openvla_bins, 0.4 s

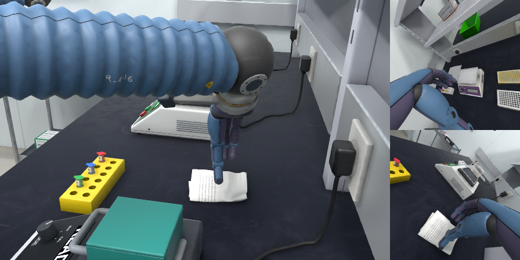R 43 65 640, -2 92 40, 5 -40 92, 59, tips 16 12 144, 23 86 142, 6 86 142, -10 86 137. L -122 -505 1144, -2 92 40, -82 21 -53, 116, tips 15 27 139, 23 -111 142, 6 -111 142, -10 -112 137. Camera 373, 2 -92 -40

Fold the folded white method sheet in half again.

127 149 134 126 125 134 128 128 128 128 128 128 128 128 128 128 128 128 128 128 128 128 128 128 128 255 128 128 128 128 128 128 128 128 128 128 128 128
